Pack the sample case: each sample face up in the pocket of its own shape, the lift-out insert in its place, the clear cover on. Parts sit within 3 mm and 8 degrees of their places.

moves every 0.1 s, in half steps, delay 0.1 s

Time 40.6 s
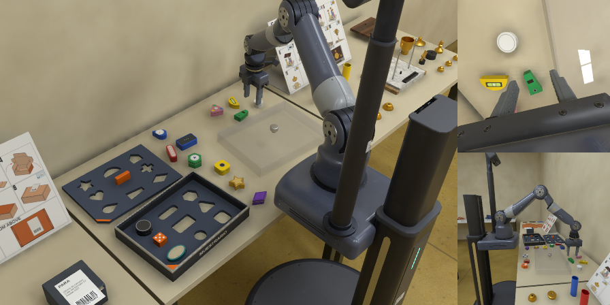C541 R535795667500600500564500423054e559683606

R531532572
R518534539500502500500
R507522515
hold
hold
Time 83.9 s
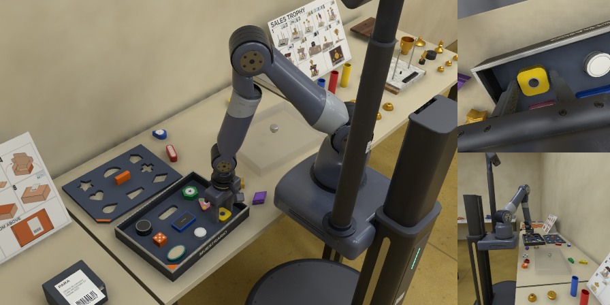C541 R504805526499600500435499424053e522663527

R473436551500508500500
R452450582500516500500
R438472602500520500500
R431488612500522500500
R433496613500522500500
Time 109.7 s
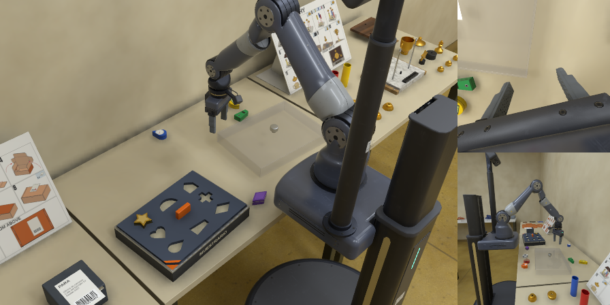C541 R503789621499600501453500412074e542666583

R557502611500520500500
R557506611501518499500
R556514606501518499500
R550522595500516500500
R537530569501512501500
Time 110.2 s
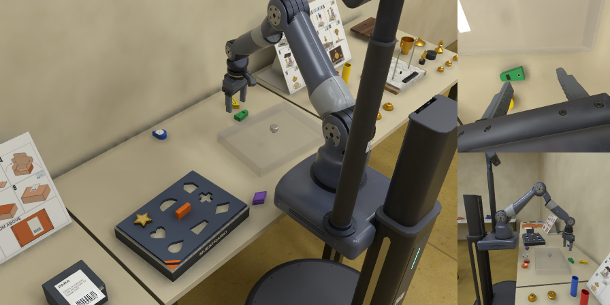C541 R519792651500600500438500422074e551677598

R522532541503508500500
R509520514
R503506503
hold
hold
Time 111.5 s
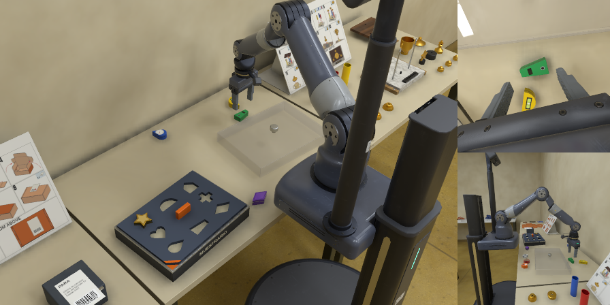C541 R523798658500600501434501425074e552682602

R500544497
R501546499
R501538499
R501526499
R501512499
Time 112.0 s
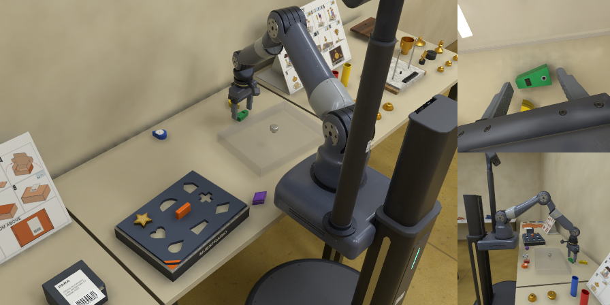C541 R522809658500600501434501425074e550689605

hold
hold
R501498499500502500460
R501498499500502500460
R501498499500500500460
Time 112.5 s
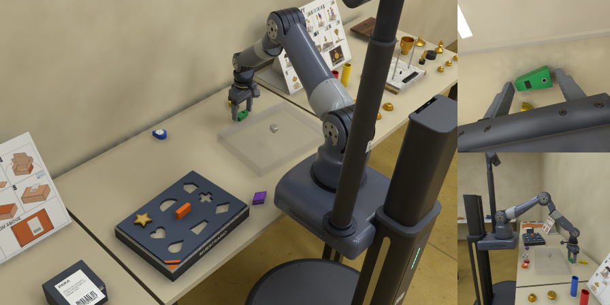C541 R522809658500600501433501426061e550690605

R500498500500498500460
R500498500500500500490
R501498499501500501490
R501494499501500501490
R501472499
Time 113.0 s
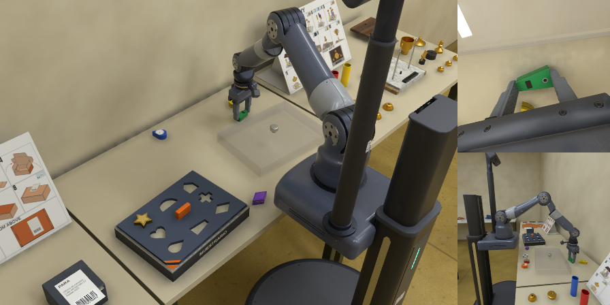C541 R522809658499600501433501426055e550689605

R501446499
R500414489
R495394473
R486404437497500500500
R480430403
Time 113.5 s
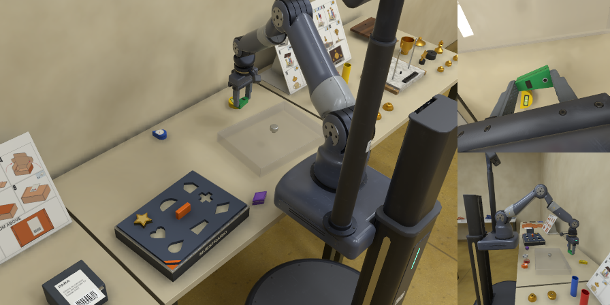C541 R521788651499600501433500426055e552672596

R475458382
R474476375500498500500
R472490370
R474496372
R474498372
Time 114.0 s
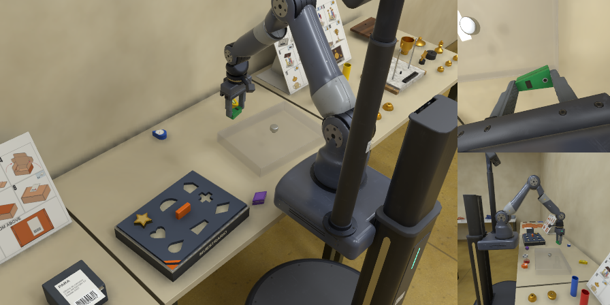C541 R513781618499600501434500425055e549657577

R474500372
R475500370
R475500370497498500500
R474498372
R472498373
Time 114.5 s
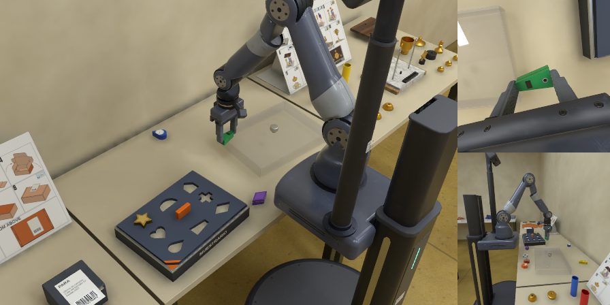C541 R505781583499600501434500425055e544651559

R474500375
R472500373
R471498372
R472498373500498500500
R471500372
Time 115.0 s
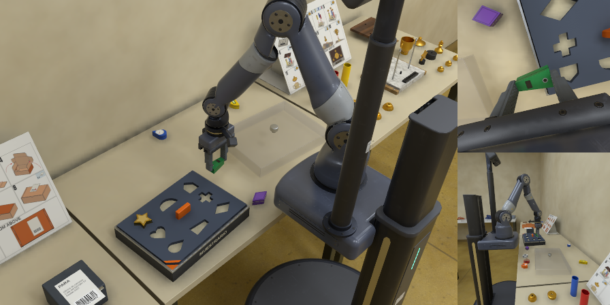C541 R498781548499600501435500424055e540649540

R471502372
R472504376
R472506382
R475510399
R480516417
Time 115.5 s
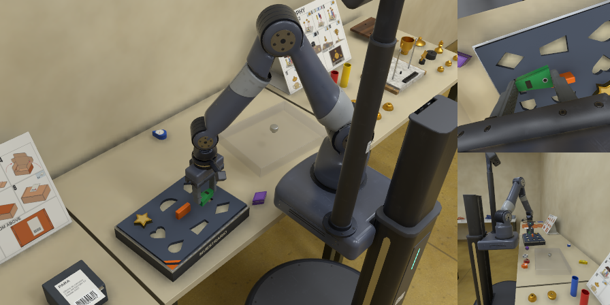C541 R491783516500600501435500424055e535652522

R485520444
R492520468
R497514486
hold
hold
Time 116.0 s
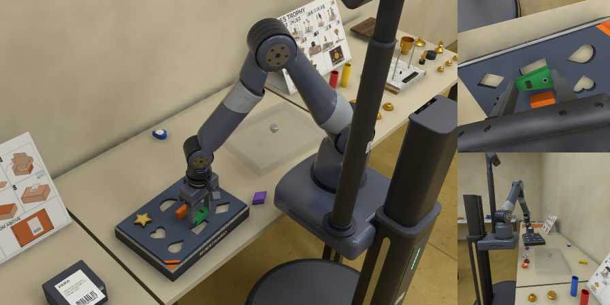C541 R488787507499600500435499424055e531656517

hold
hold
hold
R503498503
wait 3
R501510501
R503524500499498501500
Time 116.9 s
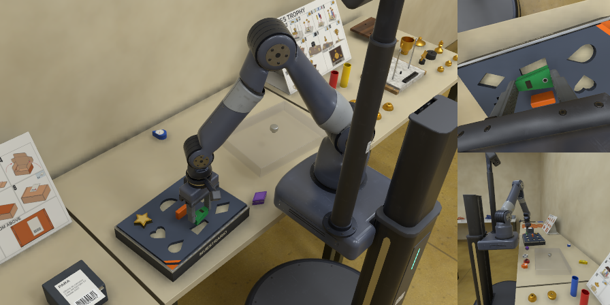C541 R488788507499600500435500424055e531656517

R501534499
R501538501
R501534501
R501526501
R500518500
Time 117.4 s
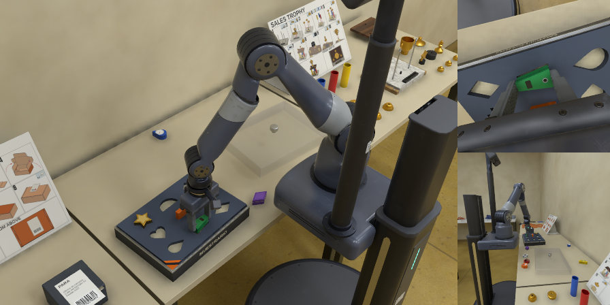C541 R488797507499600499436499423055e525662516

R501512501
R501506501
hold
hold
R503500500500500500510
R503500500500500500509
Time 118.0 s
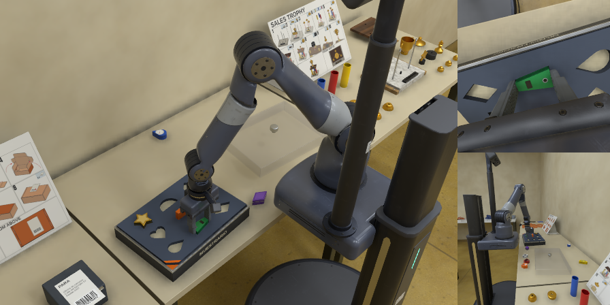C541 R488799507499600500436499423058e524663516

hold
R500500500
R500486503
R501464504500502500500
R506446525
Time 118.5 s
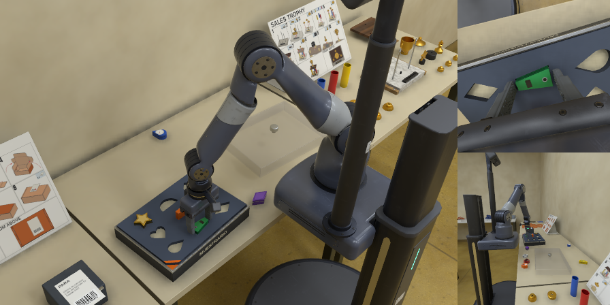C541 R488795507499600500435499424064e526661516

R511440563500504500500
R516448596500508500500
R518466614500508500500
R519484621500508500500
R521494625500508500500
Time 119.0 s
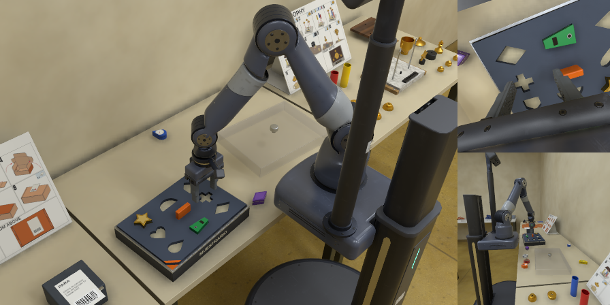C541 R492784532499600499431498428064e535652532

R519498627501510499500
R519498624501510499500
R519500624503508500500
R521500626501508501500
R521500626500510500500
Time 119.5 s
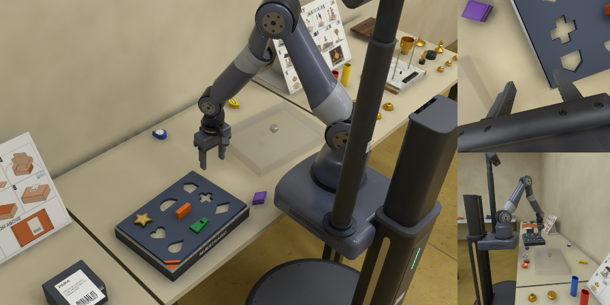C541 R497784566499600499425499434064e538652551

R519500627501510499500
R519502624503510500500
R518500626503510500500
R519500627501510499500
R519500627501510499500
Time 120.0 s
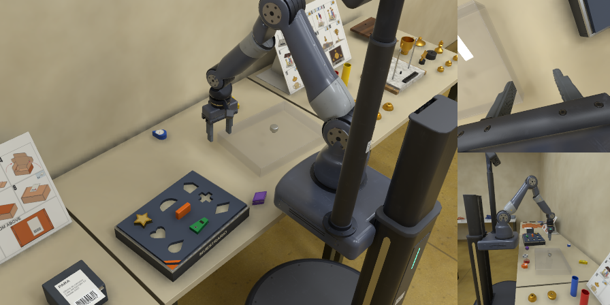C541 R502784601499600500419499441064e542657569

R519500624501510501500
R519500624501510501500
R519500624501510499500
R518500623501510499500
R519502624503510500500
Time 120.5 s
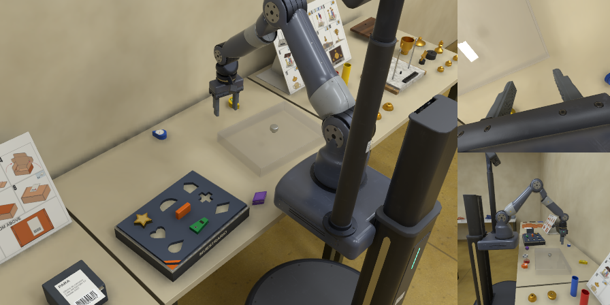C541 R507784635500600500414500449064e546667587

R518502626501510501500
R518508623500508500500
R519518621503508500500
R519540613503508500500
R515562597501508501500
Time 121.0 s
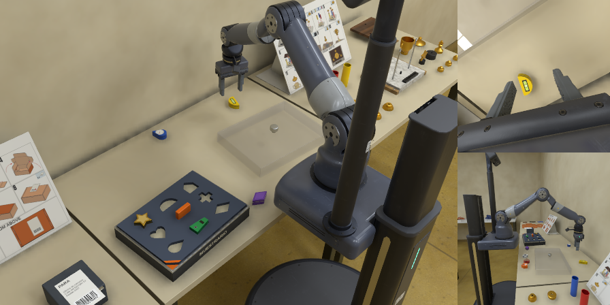C541 R513789668500600500410500457064e548688604

R510570568501506501500
R505566535503504500500
R500544511
R500520500500502500500
hold
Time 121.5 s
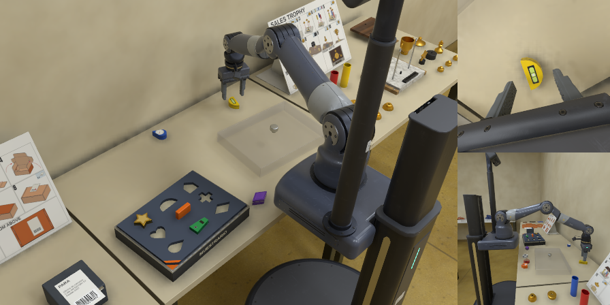C541 R514803678500600500408500460064e549706610

hold
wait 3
R499498496
hold
hold
hold
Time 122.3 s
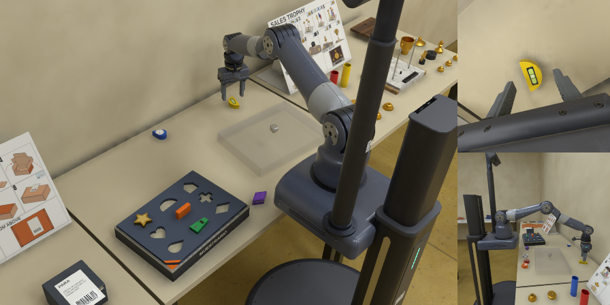C541 R514803677500600500408500460064e548705610

R503508500503500500485
R503516500
R501522499
R501524499
R501520499
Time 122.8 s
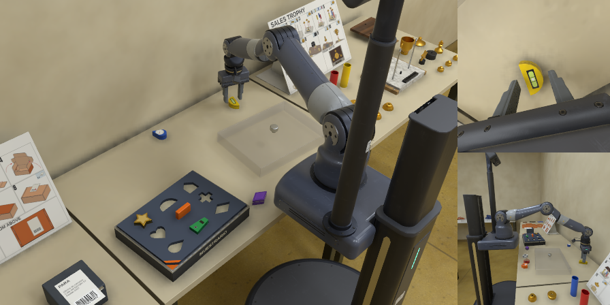C541 R514808678500600501408500460049e548708611

R501514499
hold
hold
hold
R501498499500500500460
R501498499500500500460
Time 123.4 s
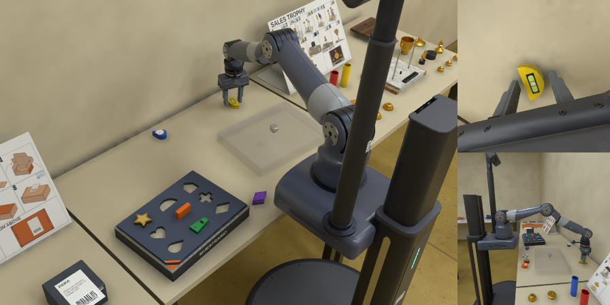C541 R514810678500600501408500460049e548709611

R500498500500500500460
R500498500500500500463
hold
hold
R503486497
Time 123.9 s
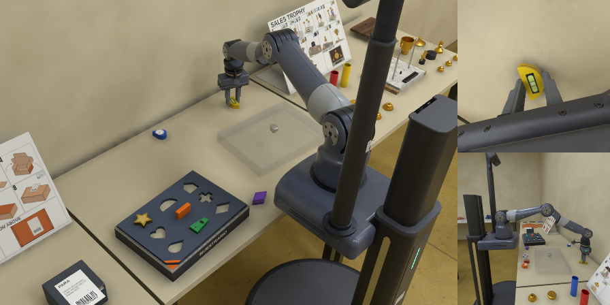C541 R514810678500600501408500460030e548710611

R501462496501504501500
R494432483501510501500
R488410461500516500500
R479410433499520499500
R470430407497522500500
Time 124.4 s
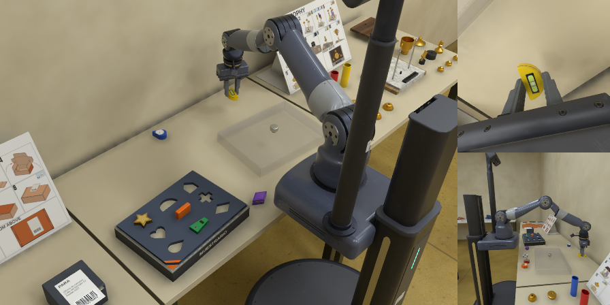C541 R511792670500600502404500470030e547691605

R463452389499522501500
R462472380500524500500
R461488379499524499500
R460496378497526500500
R460498378499526501500
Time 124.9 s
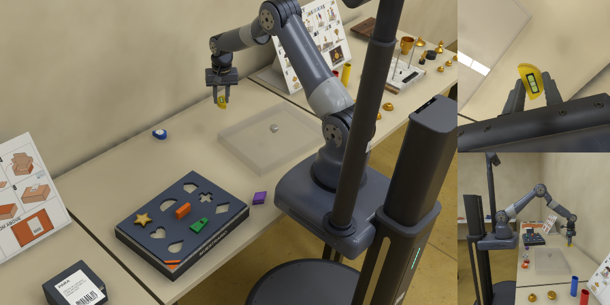C541 R500786638500600501400500493030e542672588

R460496378500526500500
R461496379499526499500
R461498379497528500500
R461498379499528501500
R461498379500526500500
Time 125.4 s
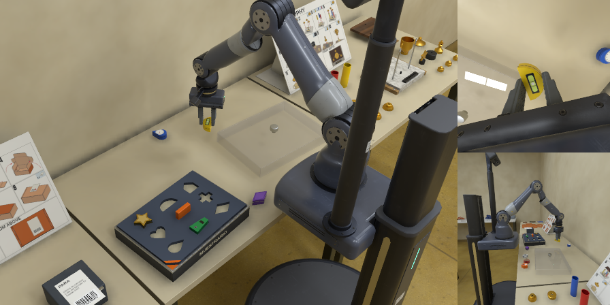C541 R489785605500600501402499518030e535664571

R461498379500526500500
R460498381499526501500
R461498379499526501500
R462498380499526501500
R461498379499526501500
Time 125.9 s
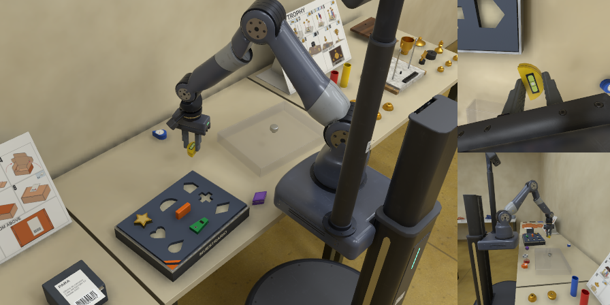C541 R477785572500600501409499542030e528661553

R458498382500524500500
R458500382500524500500
R462500386499522501500
R467502396499518501500
R473502413497514500500
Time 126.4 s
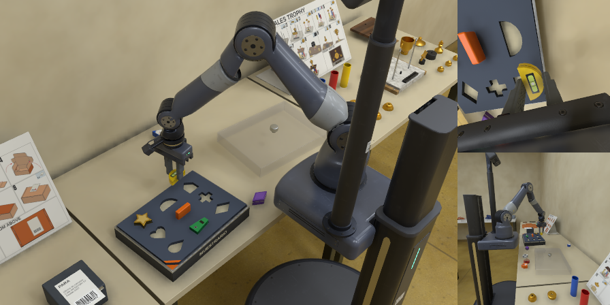C541 R466786541499600501420499560030e522663536

R478504434497512500500
R484506454499508501500
R492508473499504501500
R498502490
hold
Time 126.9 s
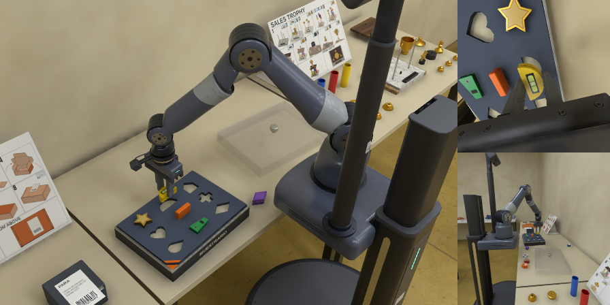C541 R462787529499600500424500565030e520666530

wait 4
R504498501
hold
hold
R501500501
hold
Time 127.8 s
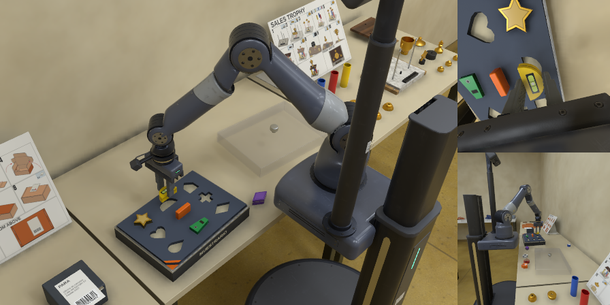C541 R462787530499600500424500565030e520666530

R501500501
R501508501501500501500
R501520501
R503532500
R501538501
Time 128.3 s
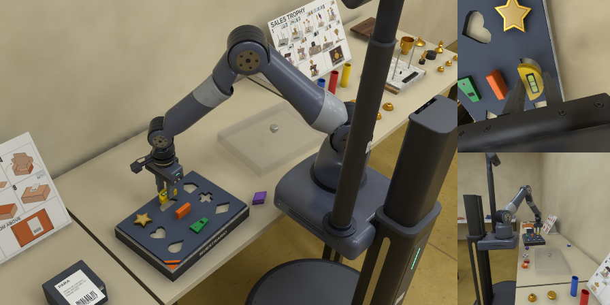C541 R462792530499600500424499565030e518668530

R501534501
R501524501
R503516500
R501516501
R501508501
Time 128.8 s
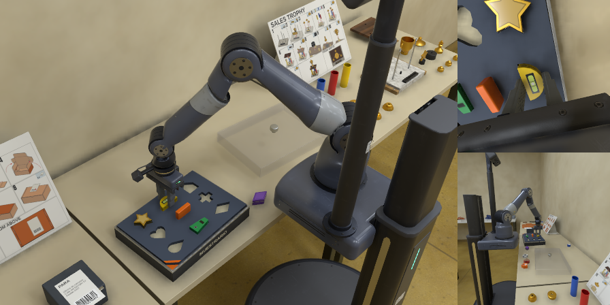C541 R462799530499600500424499565030e514673530

hold
hold
R501500501501500501524
hold
R503500500500500500500
hold
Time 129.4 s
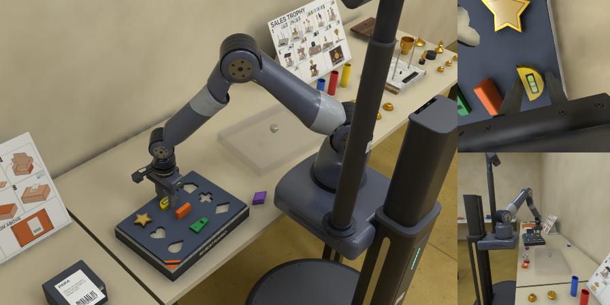C541 R462799530499600501424499565048e514673530

hold
hold
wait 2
R501486501
R500462503500498500500
R498452528500484500500
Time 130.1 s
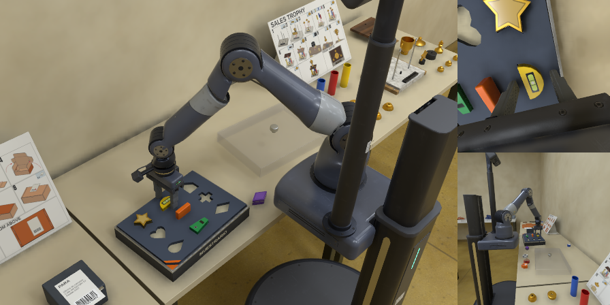C541 R462795530499600500423499564054e516671530

R493462574500462500500
R486476606500444500500
R485488616500436500500
R487494615500434500500
R487496612500432500500
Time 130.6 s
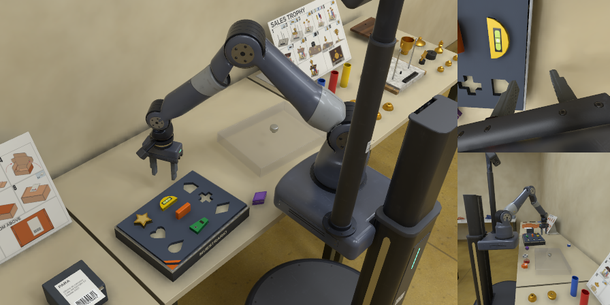C541 R459790556499600500402499520054e518670545

R486498606500432500500
R488500602501432501500
R488498602501432501500
R488498602500432500500
R488500602500434500500
